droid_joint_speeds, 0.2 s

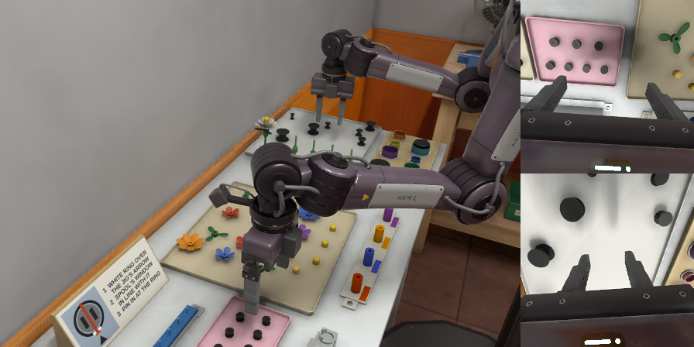R joints 14 4 -13 91 28 -106 64, 506 -198 85, -1 0 -100, -98 -18 1, 48. L joints 7 1 45 101 -14 -107 -31, 380 481 91, 0 0 -100, 0 -100 0, 110. Torso joints 793. Base. Camera 149 1059 662, 35 -79 -51, -90 -43 5

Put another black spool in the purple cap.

[0.74, -0.28, 0.04, -1.04, -0.09, 0.29, 0.05, 0.57, 0.00, 0.00, 0.00, 0.00, 0.00, 0.00, 0.00, 0.00, 0.000, 0.000, 0.000, 0.00]
